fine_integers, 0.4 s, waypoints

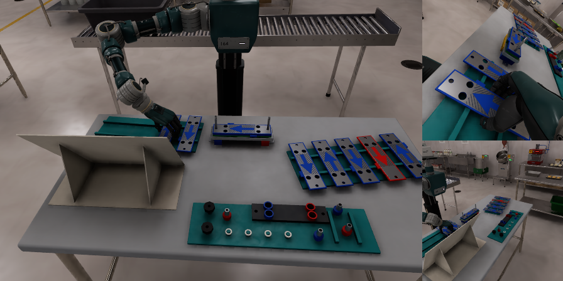R 433 -237 28, -12 0 -99, 7 100 -1, 54, tips 15 11 125, 21 80 126, 4 80 126, -13 80 122, -27 79 109. Base. Camera 1315 31 751, -75 -8 -66, -8 100 -4
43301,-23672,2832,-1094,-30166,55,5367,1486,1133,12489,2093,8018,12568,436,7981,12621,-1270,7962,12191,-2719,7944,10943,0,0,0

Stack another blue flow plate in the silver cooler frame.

43303,-23672,2845,-1096,-30168,55,3508,1758,5148,11348,1994,5860,12160,436,6690,12276,-1272,7211,12099,-2718,7652,10963,3,4,-1
